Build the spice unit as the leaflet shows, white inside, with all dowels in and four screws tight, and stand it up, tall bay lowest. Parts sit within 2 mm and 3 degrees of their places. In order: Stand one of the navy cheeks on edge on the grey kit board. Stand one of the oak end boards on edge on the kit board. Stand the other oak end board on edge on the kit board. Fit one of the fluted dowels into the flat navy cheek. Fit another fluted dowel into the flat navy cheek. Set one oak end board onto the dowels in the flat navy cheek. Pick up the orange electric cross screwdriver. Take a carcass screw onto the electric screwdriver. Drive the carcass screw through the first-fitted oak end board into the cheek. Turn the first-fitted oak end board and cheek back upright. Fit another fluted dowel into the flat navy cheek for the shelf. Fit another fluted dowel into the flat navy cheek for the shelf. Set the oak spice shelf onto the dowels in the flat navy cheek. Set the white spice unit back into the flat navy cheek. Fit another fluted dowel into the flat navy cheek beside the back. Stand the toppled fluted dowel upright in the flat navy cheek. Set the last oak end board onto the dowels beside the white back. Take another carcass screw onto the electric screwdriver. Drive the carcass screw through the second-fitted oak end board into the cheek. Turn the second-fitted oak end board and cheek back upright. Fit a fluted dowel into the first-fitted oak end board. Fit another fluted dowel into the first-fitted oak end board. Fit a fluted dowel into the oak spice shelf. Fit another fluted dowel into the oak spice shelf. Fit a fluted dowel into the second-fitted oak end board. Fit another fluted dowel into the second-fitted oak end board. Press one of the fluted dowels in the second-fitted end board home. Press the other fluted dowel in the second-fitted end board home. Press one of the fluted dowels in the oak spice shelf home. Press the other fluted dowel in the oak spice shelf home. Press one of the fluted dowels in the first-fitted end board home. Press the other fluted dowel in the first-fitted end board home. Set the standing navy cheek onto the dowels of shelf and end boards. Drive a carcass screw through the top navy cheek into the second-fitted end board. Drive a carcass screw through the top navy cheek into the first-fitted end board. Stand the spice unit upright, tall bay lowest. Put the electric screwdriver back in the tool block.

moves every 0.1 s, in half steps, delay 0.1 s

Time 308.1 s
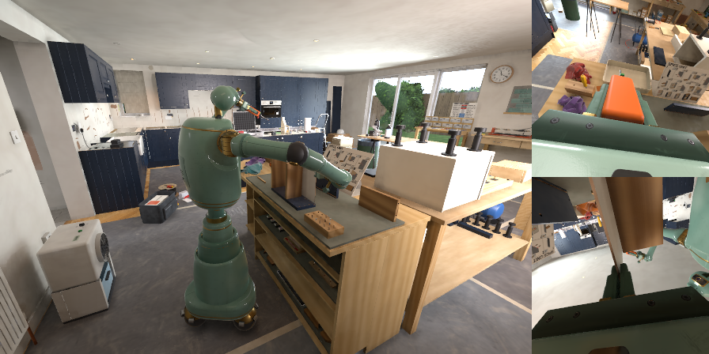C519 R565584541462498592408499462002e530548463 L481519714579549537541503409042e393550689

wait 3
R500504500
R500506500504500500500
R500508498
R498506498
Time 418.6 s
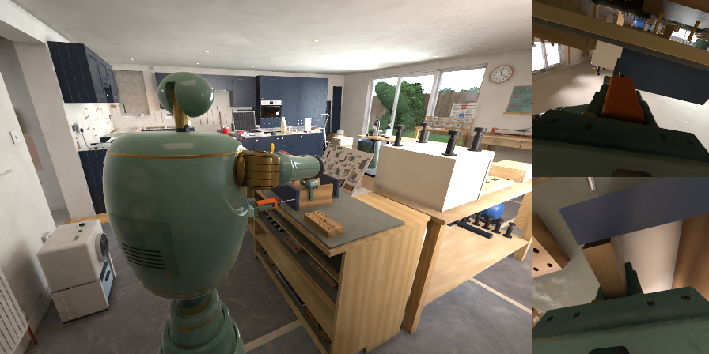C519 R563630532515599506463500593018e546561459 L505626512594499534466501594042e387599493

L516498507
hold
hold
L516498507
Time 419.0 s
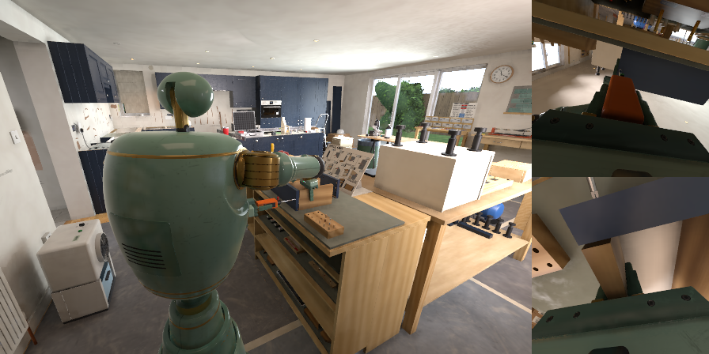C519 R563630532515599506463500593018e546561459 L505626512594499534466501594042e387599493

hold
L516498507
hold
L516498507
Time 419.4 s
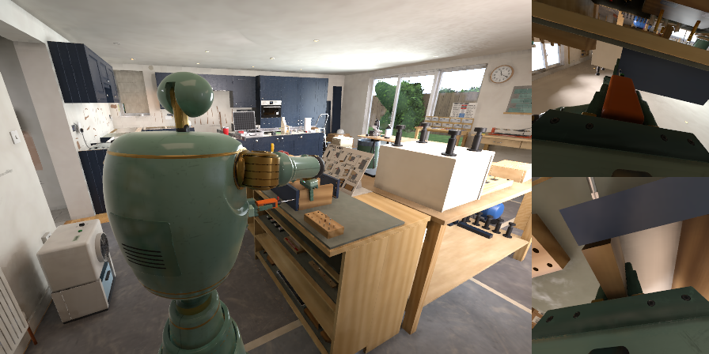C519 R563630532515599506463500593018e546561459 L505626512594499534466501594042e387599493

hold
L516498507
L518498507
hold
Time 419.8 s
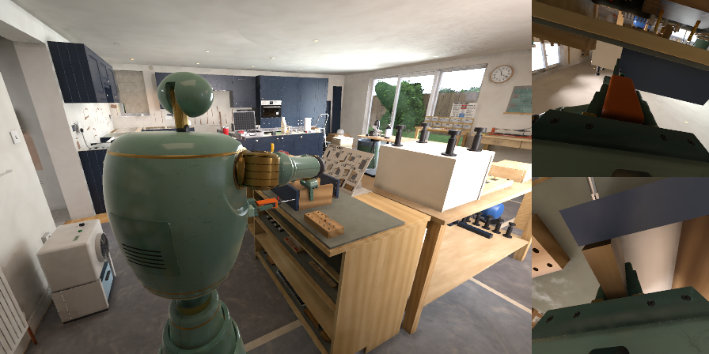C519 R563630532515599506463500593018e546561459 L506626512594499534466501594042e387599493

L516498507
hold
L516498507
hold
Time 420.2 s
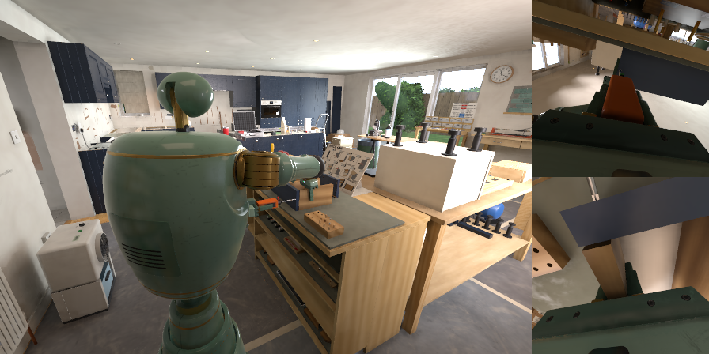C519 R563630532515599506463500593018e546561459 L506626512594499534466502594042e387599492

hold
L516498507
hold
hold
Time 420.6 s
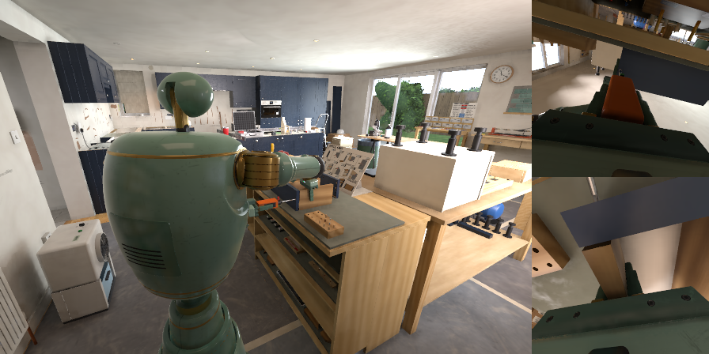C519 R563630532515599506463500593018e546561459 L506626512594499534466501594042e388599492

hold
hold
L515498509
hold
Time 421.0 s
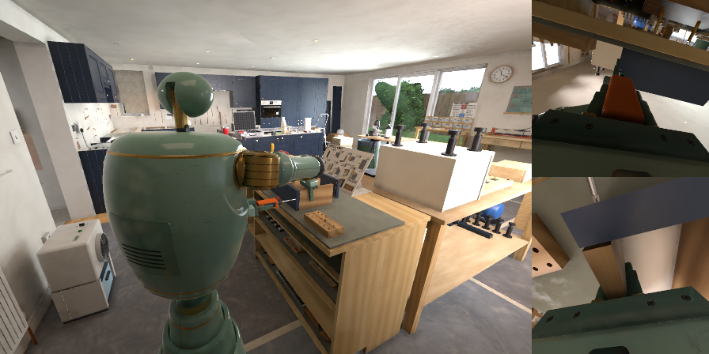C519 R563630532515599506463500593018e546561459 L506626512594499534466502594042e388599492

hold
L518498507
L516498507
hold
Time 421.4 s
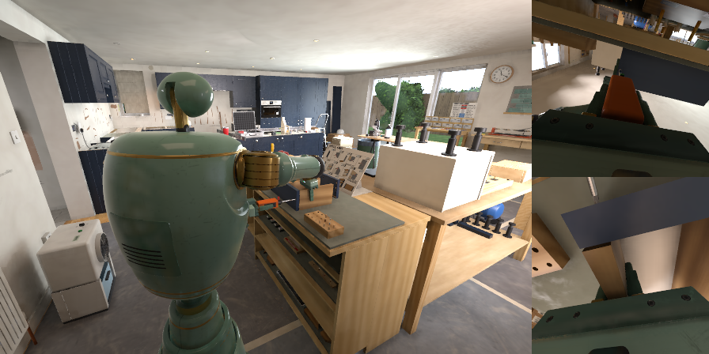C519 R563630532515599506463500593018e546561459 L506626512594499534466502594042e388599493

hold
L515498509
hold
hold
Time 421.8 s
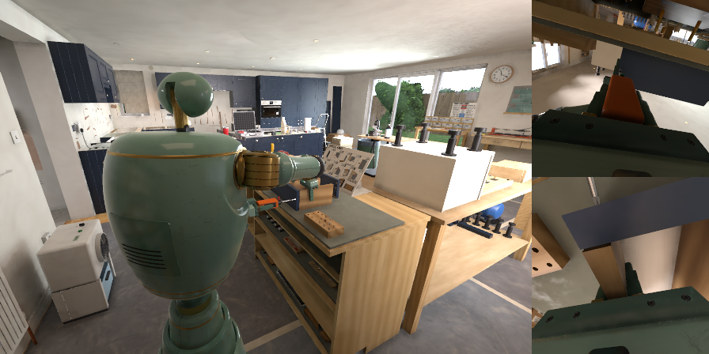C519 R563630532515599506463500593018e546561459 L506626512594499533467501594042e388599492

hold
hold
L518498507
hold
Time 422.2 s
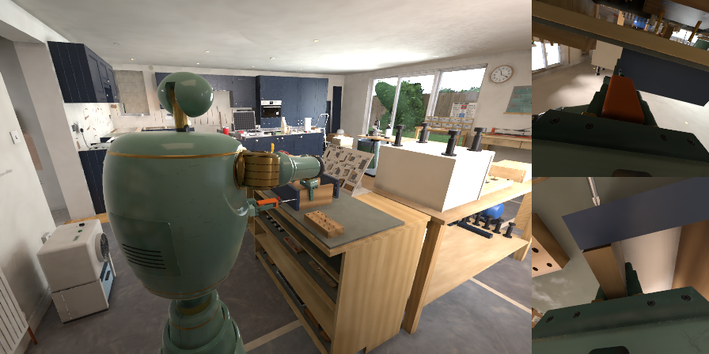C519 R563630532515599506463500593018e546561459 L506626512594499533467502594042e388599493

hold
L515498509
hold
hold
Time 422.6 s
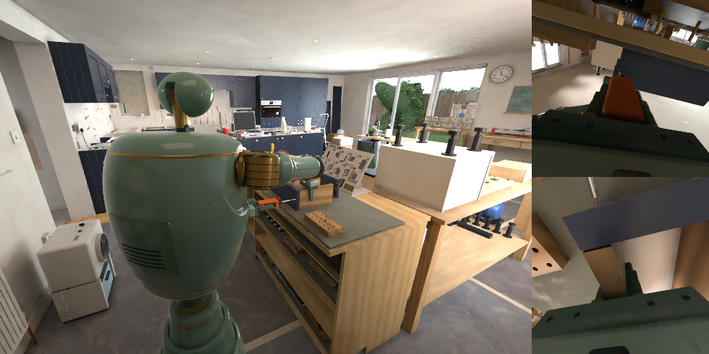C519 R563630532515599506463500593018e546561459 L506626512594499534466502594042e388599492

hold
hold
hold
hold
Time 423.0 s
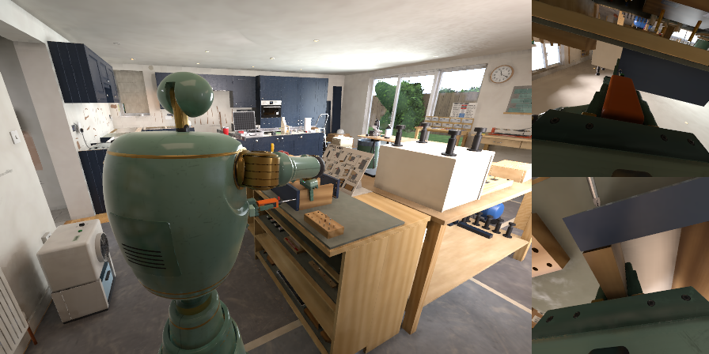C519 R563630532515599506463500593018e546561459 L506626512594499533467502594042e388599492

hold
hold
L518498507
hold
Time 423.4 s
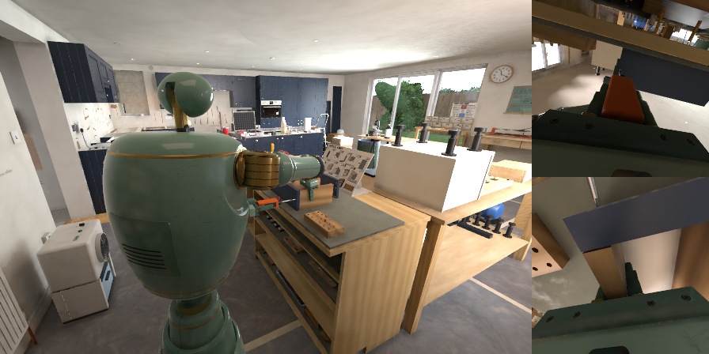C519 R563630532515599506463500593018e546561459 L506626512594499533467501594042e388599492

L515498509
hold
hold
hold
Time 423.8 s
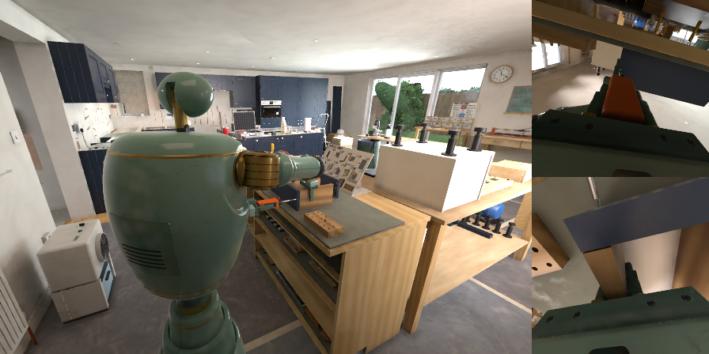C519 R563630532515599506463500593018e546561459 L507626512594499533467502594042e388599492

hold
hold
hold
hold
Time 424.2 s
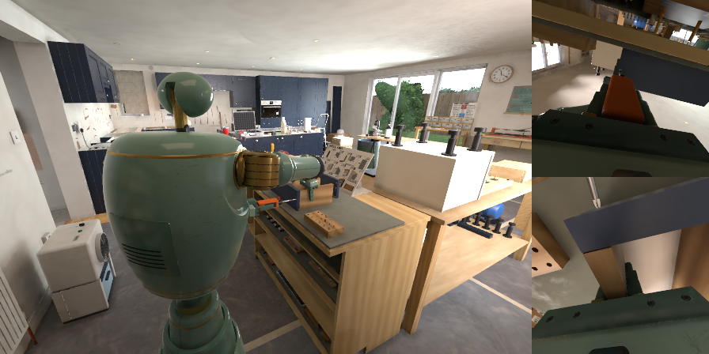C519 R563630532515599506463500593018e546561459 L507626512594499533467502594042e388599492

hold
L515498509
hold
hold
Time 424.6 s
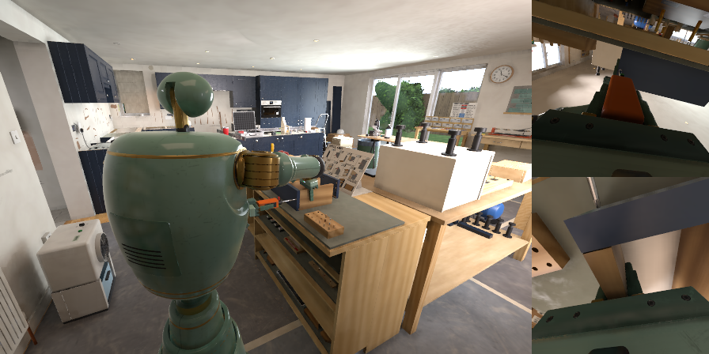C519 R563630532515599506463500593018e546561459 L507626512594499533467501594042e388599492

hold
L518498507
hold
L515498509
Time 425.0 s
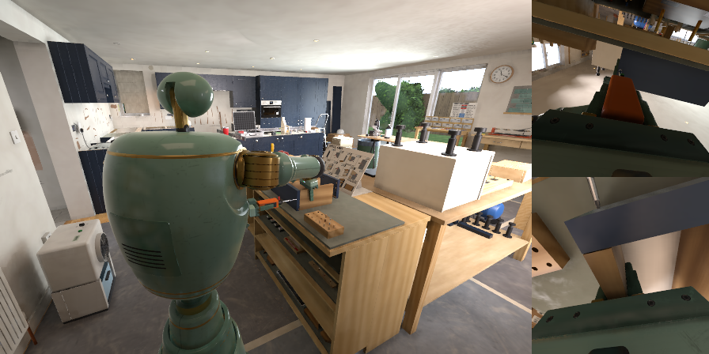C519 R563630532515599506462500593018e546561459 L507626512594499534466501594042e389599492

hold
hold
hold
hold
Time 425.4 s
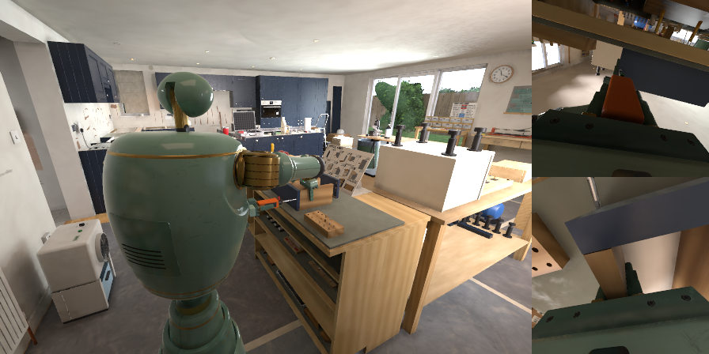C519 R563630532515599506462500593018e546561459 L507626512594499533467502594042e389599492

hold
L517498509
hold
L515498509
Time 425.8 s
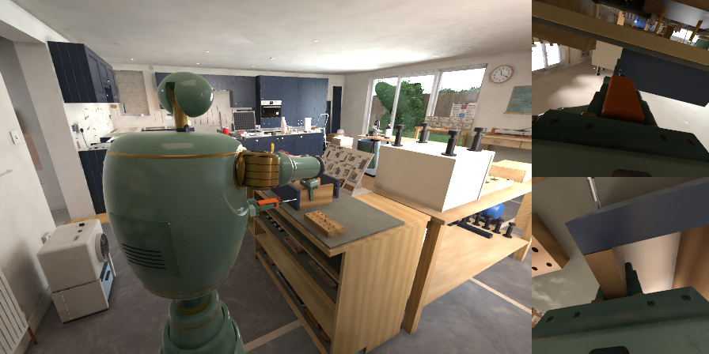C519 R563631532515599506462500593018e546561459 L507626512594499533467501594042e389599492

hold
hold
hold
hold
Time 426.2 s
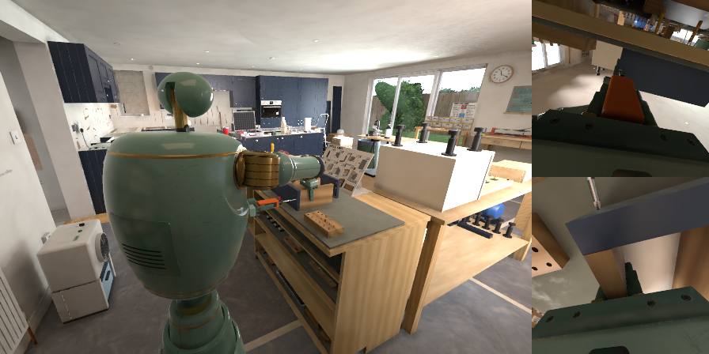C519 R563631532515599506462500593018e546561459 L507626512594499533467502594042e389599492

L515498509
hold
L517498509
hold
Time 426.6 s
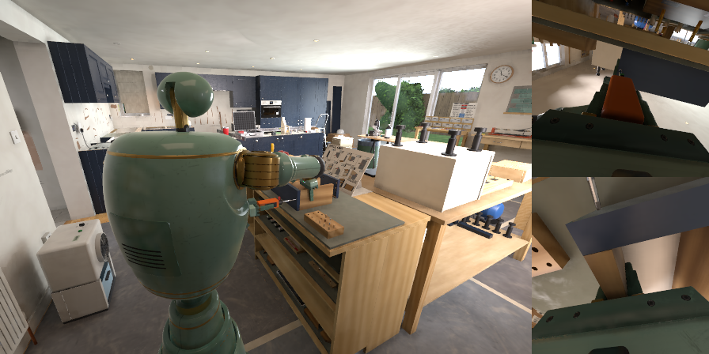C519 R563630532515599506462500593018e546561459 L507626512594499533467502594042e389599492

L515498509
hold
hold
hold
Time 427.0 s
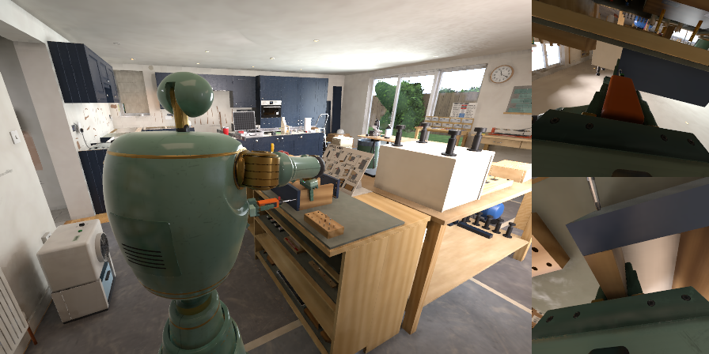C519 R563630532515599506462500593018e546561459 L507626512594499533467502594042e389599492

hold
hold
L517498509
hold
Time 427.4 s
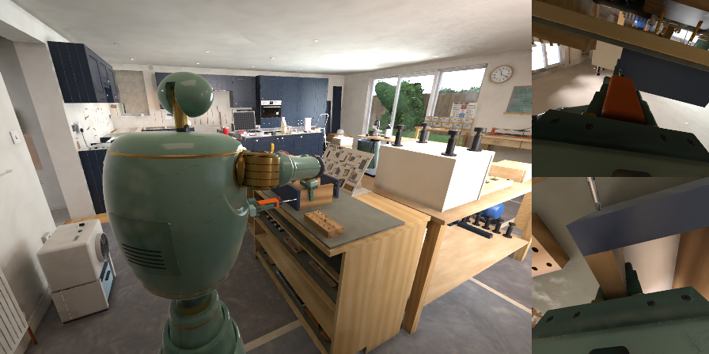C519 R563631532515599506462500593018e546561459 L507626512594499533467502594042e389599492

L515498509
hold
hold
hold
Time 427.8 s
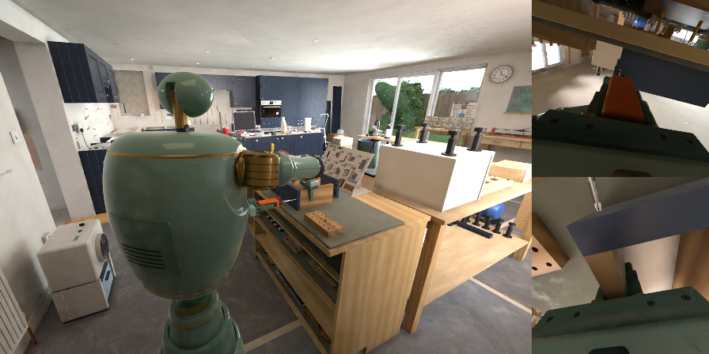C519 R563631532515599506462500592018e546561459 L507626512594499533467502594042e389599492

L515498509
hold
hold
hold
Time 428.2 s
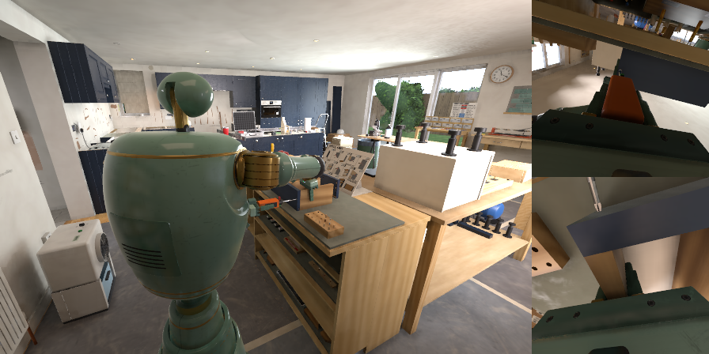C519 R563631532515599506462500592018e546561459 L507626512594499533467502594042e389599492

hold
L517498509
hold
L515498509
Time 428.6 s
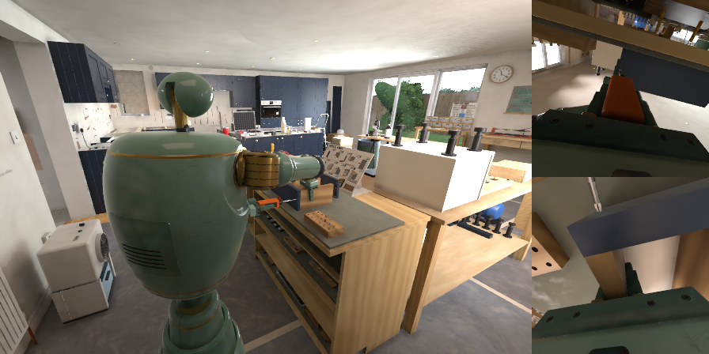C519 R563631532515599506462500592018e546561459 L507626512594499533467502594042e389599492

hold
hold
hold
hold
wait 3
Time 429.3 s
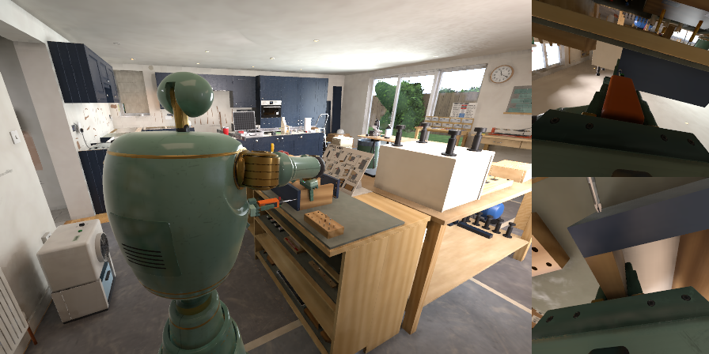C519 R563631532515599506462500592018e546561459 L508626512594499533467501594042e389599492

L515498509
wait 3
L517498509
hold
L515498509
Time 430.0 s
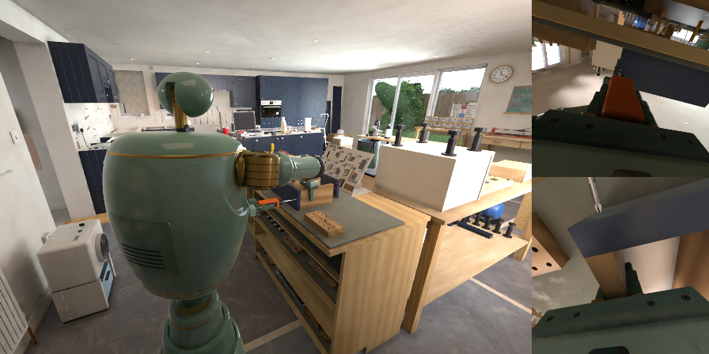C519 R563631532515599506462500592018e546561459 L508626512594499533467502594042e389599492

hold
hold
hold
hold
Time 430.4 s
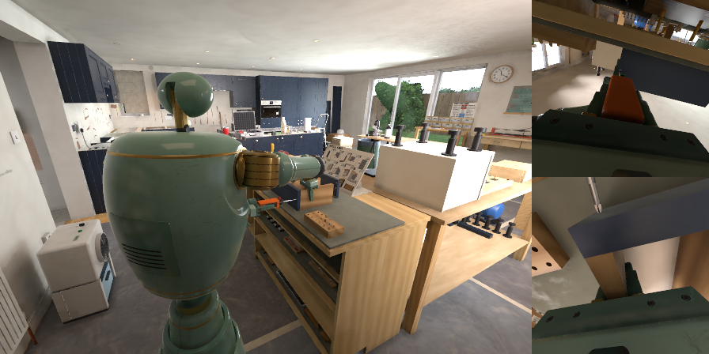C519 R563631532515599506462500592018e546561459 L508626512594499533467501594042e389599492

hold
L515498509
hold
hold
